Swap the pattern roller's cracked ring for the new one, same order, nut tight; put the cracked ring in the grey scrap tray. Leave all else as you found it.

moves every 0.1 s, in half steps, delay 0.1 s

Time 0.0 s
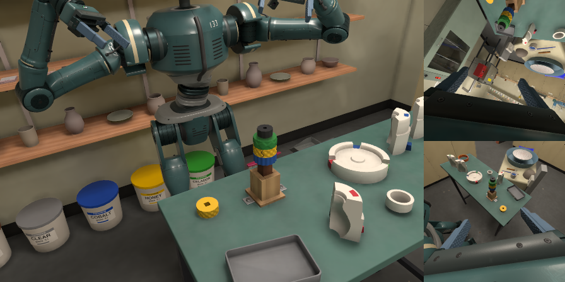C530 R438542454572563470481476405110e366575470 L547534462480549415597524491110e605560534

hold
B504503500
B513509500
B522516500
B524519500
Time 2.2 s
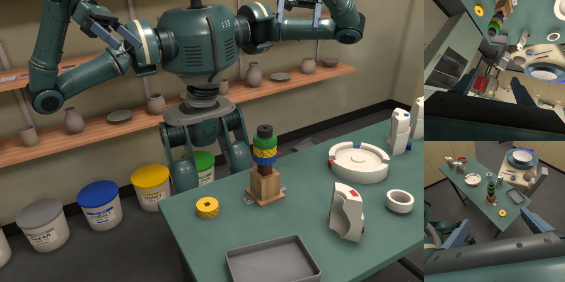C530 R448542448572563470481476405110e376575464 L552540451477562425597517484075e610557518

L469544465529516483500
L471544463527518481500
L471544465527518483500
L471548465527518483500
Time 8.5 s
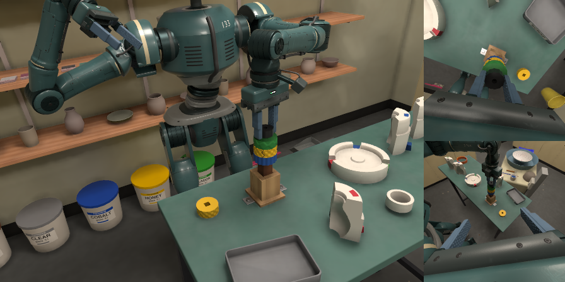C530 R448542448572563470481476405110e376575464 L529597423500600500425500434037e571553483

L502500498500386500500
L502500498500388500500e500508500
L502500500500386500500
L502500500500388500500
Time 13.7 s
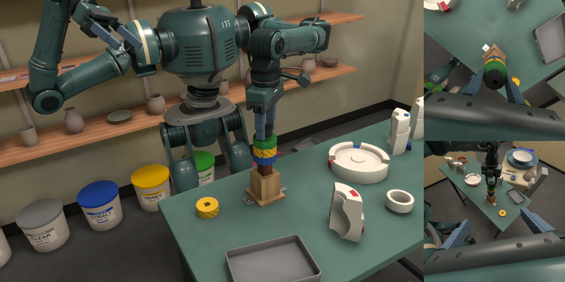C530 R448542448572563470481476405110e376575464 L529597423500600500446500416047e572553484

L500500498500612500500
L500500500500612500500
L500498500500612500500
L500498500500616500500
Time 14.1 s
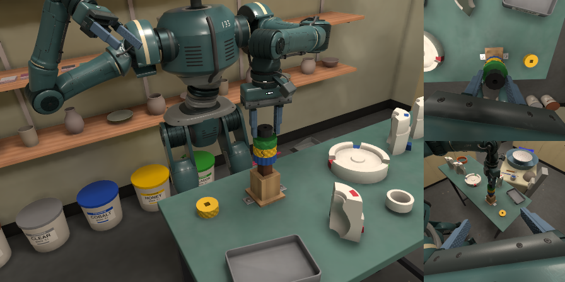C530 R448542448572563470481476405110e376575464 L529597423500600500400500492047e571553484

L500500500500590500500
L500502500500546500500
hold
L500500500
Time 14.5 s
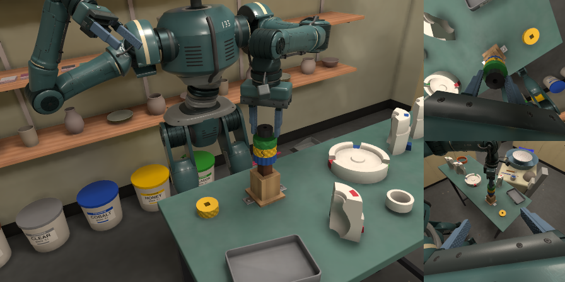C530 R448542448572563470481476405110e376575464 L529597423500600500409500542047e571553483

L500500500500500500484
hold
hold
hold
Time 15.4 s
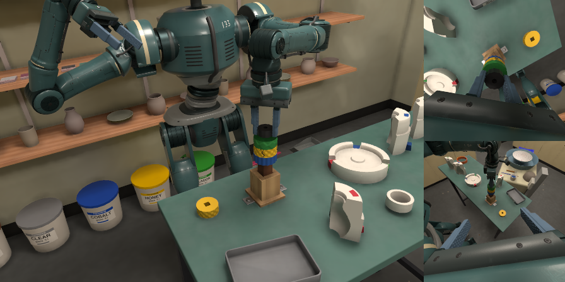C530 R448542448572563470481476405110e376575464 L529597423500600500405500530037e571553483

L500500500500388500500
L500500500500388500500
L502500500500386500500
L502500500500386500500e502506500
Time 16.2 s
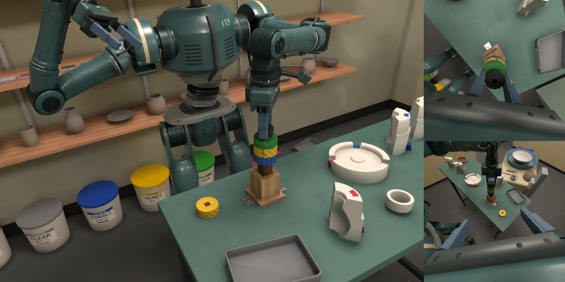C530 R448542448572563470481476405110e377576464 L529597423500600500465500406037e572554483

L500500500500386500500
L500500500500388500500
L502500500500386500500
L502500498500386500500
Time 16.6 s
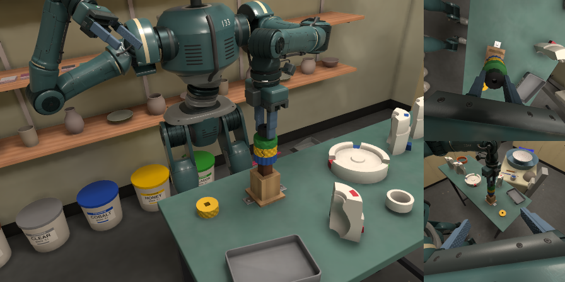C530 R448542448572563470481476405110e377575464 L529596423500600500544500410037e572554483

L500500500500388500500
L500500500500386500500
L500500500500386500500
L500500498500388500500
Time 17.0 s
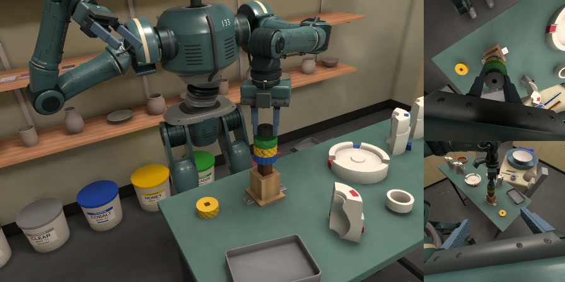C530 R448542448572563470481476405110e377575464 L529596423500600500598500483037e572554483

L500500500500388500500
L500500500500386500500
L500500500500386500500
L500500500500386500500
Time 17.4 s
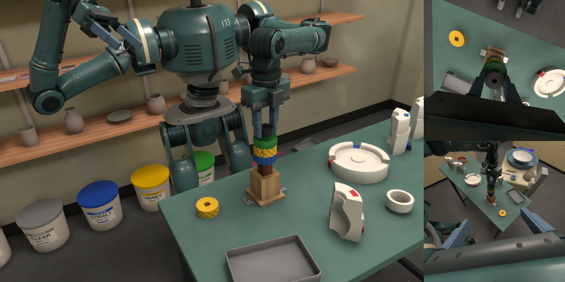C530 R448542448572563470481476405110e377575464 L529596423500600500580500560037e572554483

L500500500500388500500
L502500500500386500500e498508498
L502500498502386500500
L500500498502386500500
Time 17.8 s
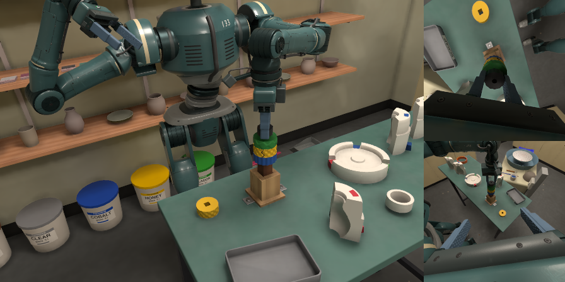C530 R448542448572563470481476405110e376575464 L529596423500600500511500599037e572555483

L500500500500384500500
L500500500500410500500
L500500500500454500500
hold
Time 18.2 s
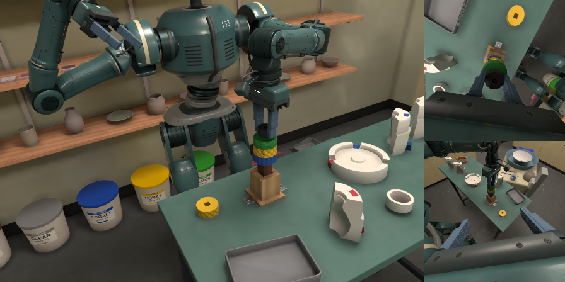C530 R448542448572563470481476405110e376575464 L529596423500600500447500585037e571555483

hold
hold
L502500500500500500510
hold
hold
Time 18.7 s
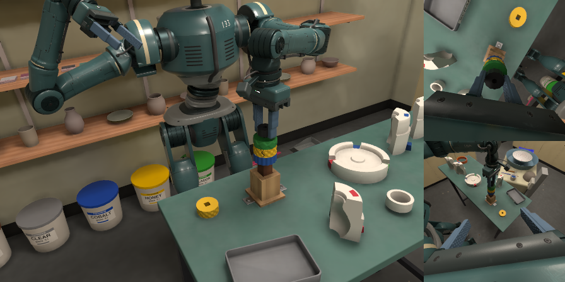C530 R448542448572563470481476405110e376575464 L529596423500600500443500582037e571555483

hold
L498500500500526500500
L498500500500568500500
L500500500500600500500
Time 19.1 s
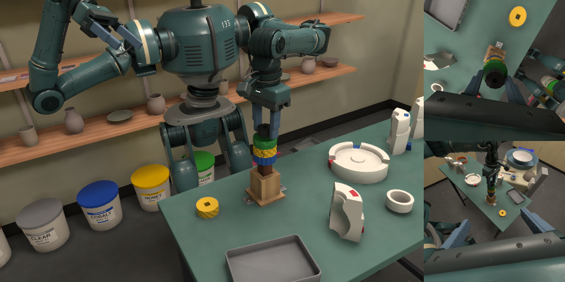C530 R448542448572563470481476405110e376575464 L529596423500600500448500585047e571555483

L500500500498612500500
L500500500498612500500
L500500500498614500500
L500500500500614500500
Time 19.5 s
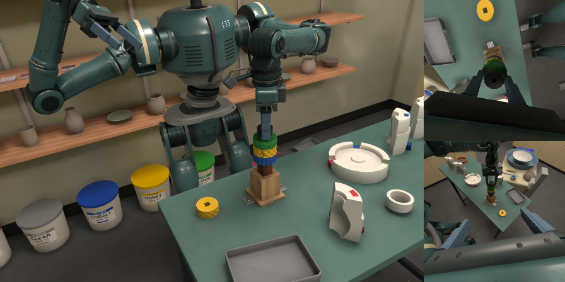C530 R448542448572563470481476405110e376575464 L529596423500600500521500598047e571555483

L500500500500614498500
L500500500500614498500
L500500500498614500500
L500500500500614502500
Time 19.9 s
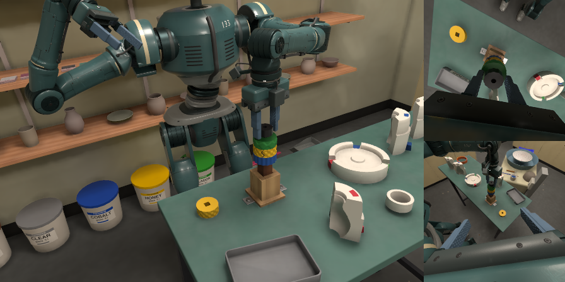C530 R448542448572563470481476405110e376575464 L529596423500600500580500560047e571554483

L500500500500614500500
L500500500500614500500
L500500500498612500500
L500500500498614500500
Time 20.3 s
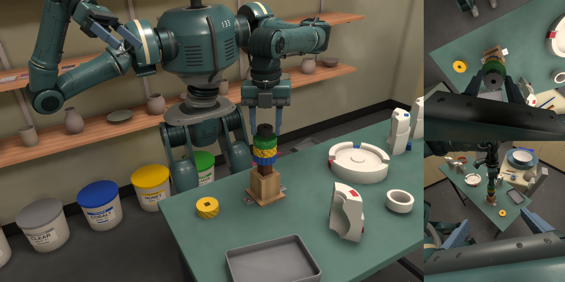C530 R448542448572563470481476405110e376575464 L529596423500600500596500471047e571554483

L500500500498614500500
L500500500500612500500
L500500500500614498500
L500500500500614498500
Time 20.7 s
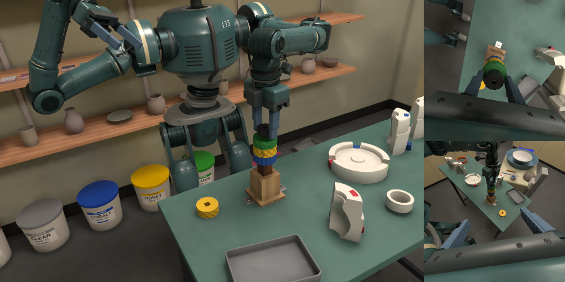C530 R448542448572563470481476405110e376575464 L529596423500600500544500410047e572554484

L500498500500612500500
L500498500500614500500
L500500500500614500500
L500502500500614500500
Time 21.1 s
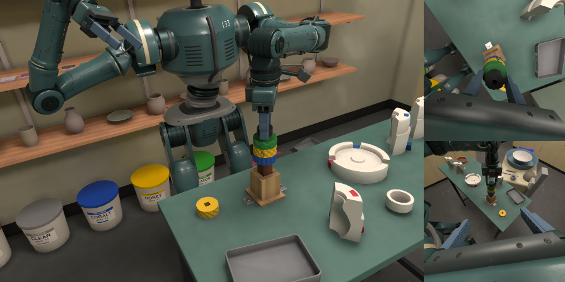C530 R448542448572563470481476405110e376575464 L529596423500600500464500407047e571553483

L500500500500612500500
L500500500500614500500
L500500500500612500500
L500500500500614500500
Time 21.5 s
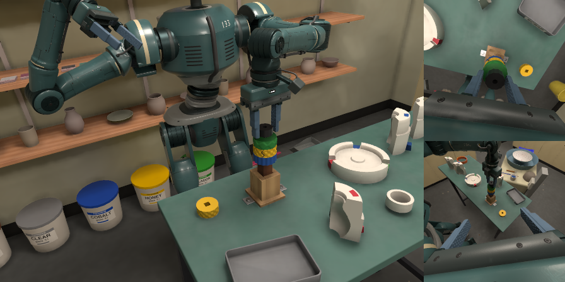C530 R448542448572563470481476405110e376575464 L529596423500600500407500463047e571553483

L500500500498614500500
L500500500498590500500
L500500500500546500500
hold
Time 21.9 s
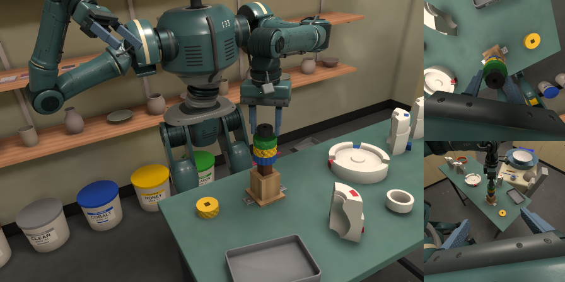C530 R448542448572563470481476405110e376575464 L529596423500600500407500538047e572553484

hold
L500500500500500500484
hold
hold
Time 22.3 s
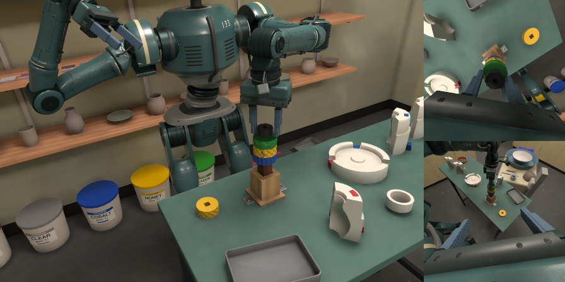C530 R448542448572563470481476405110e376575464 L529596423500600500410500543043e571553484

hold
L500500500500474500500
L500500500500430500500
L500500500500398500500
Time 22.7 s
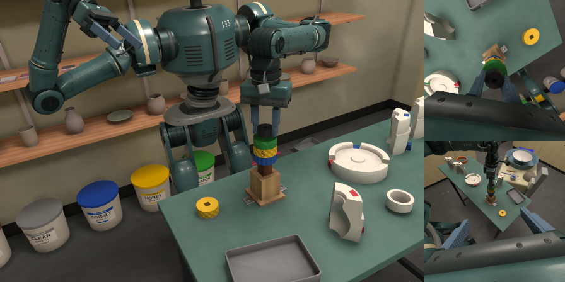C530 R448542448572563470481476405110e376575464 L529596423500600500407500537037e571553484

L502500500500390500500
L502500500500388500500
L502500498500386500500e500508500
L502500498500384500500
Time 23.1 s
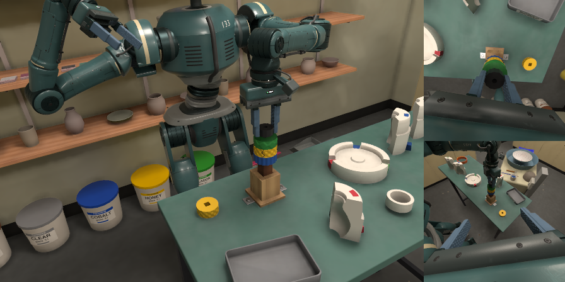C530 R448542448572563470481476405110e376575464 L529596423500600500407500463037e571553484

L502500500500386500500
L502500500500386500500
L502500500500388500500
L500500500500388500500
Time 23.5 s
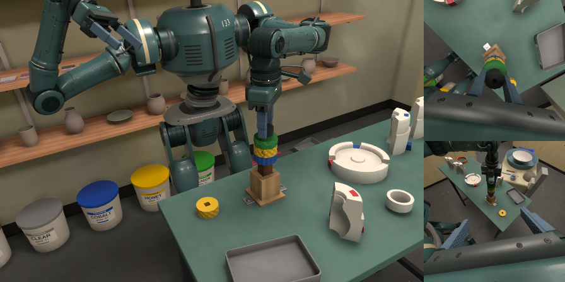C530 R448542448572563470481476405110e377575464 L529596423500600500456500410037e571554483

L500500500500384500500
L500500500500388500500
L500500500500386500500
L500500500500386500500
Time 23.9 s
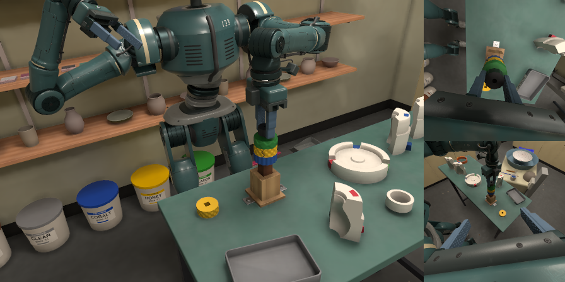C530 R448542448572563470481476405110e377575464 L529596423500600500545500411037e571554483

L500500500500386500500
L502500500500386500500
L502500500500386500500
L500500500500386500500
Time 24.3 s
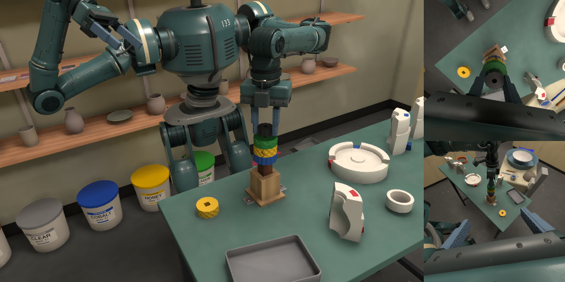C530 R448542448572563470481476405110e376575464 L529596423500600500596500472037e572554483

L500500500502384500500
L500500500502388500500
L500500500500386500500
L500500500500386500500
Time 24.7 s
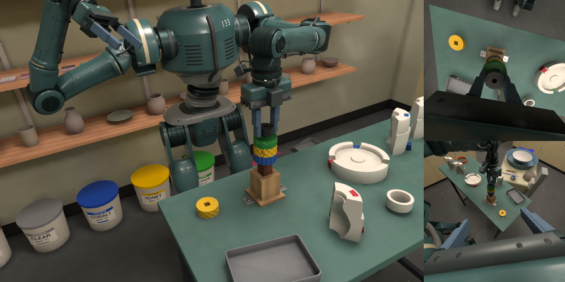C530 R448542448572563470481476405110e376575464 L529596423499600500586500551037e571554483

L500500500502388500500
L500500500502386500500
L500500500500386500500e498508498
L500500500500386500500
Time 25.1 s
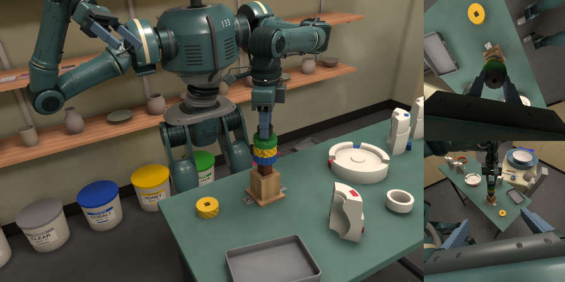C530 R448542448572563470481476405110e376575464 L529596423500600500520500598037e571554483

L500500500500388500500
L500500500500412500500
L500500500500454500500
hold
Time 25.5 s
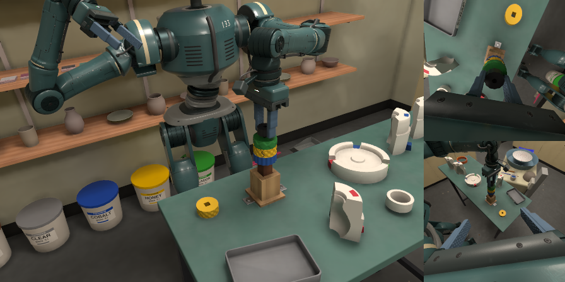C530 R448542448572563470481476405110e376575464 L529596423500600500452500588037e571555483

hold
hold
L502500498500500500510
hold
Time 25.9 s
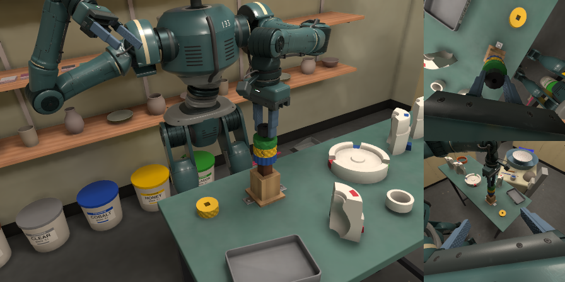C530 R448542448572563470481476405110e376575464 L529596423500600500442500582037e571555483

L500500500
hold
L500500500500526500500
L500500500500568500500
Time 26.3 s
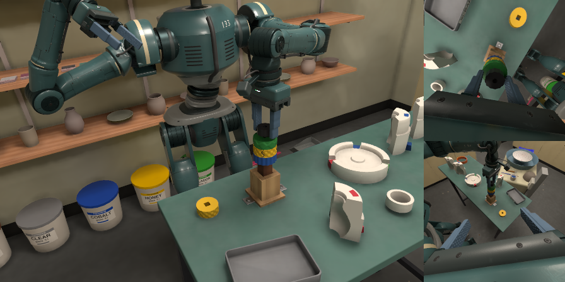C530 R448542448572563470481476405110e376575464 L529596423500600500444500583047e571555483

L500500500500602500500
L500500500500612500500
L500500500500612500500
L500500500498612500500
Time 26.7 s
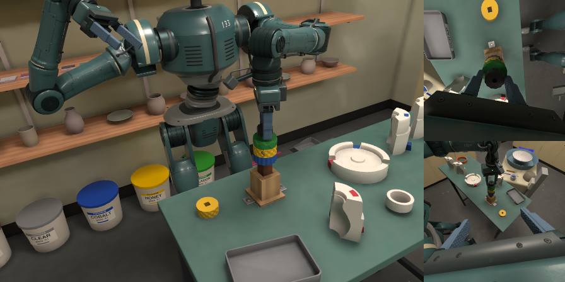C530 R448542448572563470481476405110e376575464 L529596423500600500502500600047e571555483

L500500500498614500500
L500500500498614500500
L500500500500614500500
L500500500500614498500
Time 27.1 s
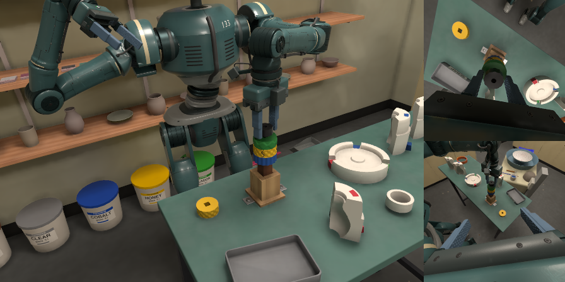C530 R448542448572563470481476405110e376575464 L529596423500600500574500567047e571554483

L500500500498614500500
L500500500498614500500
L500500500500614500500
L500500500500614500500
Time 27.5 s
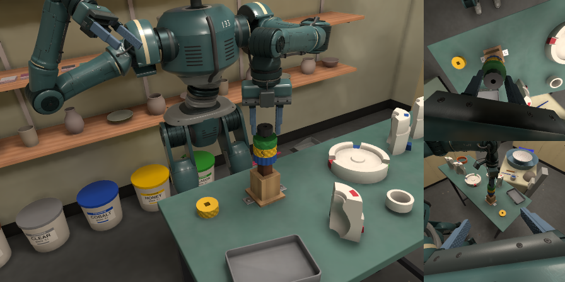C530 R449542448572563470481476405110e376575464 L529596423500600500598500481047e572554484

L500500500500614500500
L500500500498612500500
L500500500498612500500
L500500500500612500500
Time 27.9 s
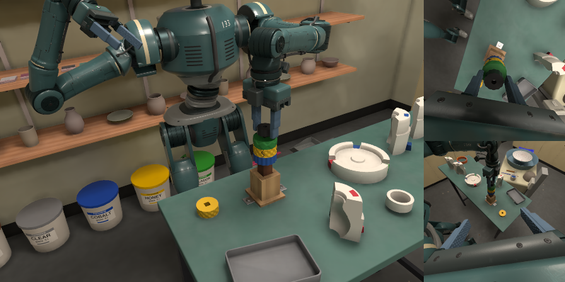C530 R448542448572563470481476405110e376575464 L529596423500600500553500415047e571553483

L500500500500614498500
L500500500500614500500
L500500500500614500500
L500500500498612500500
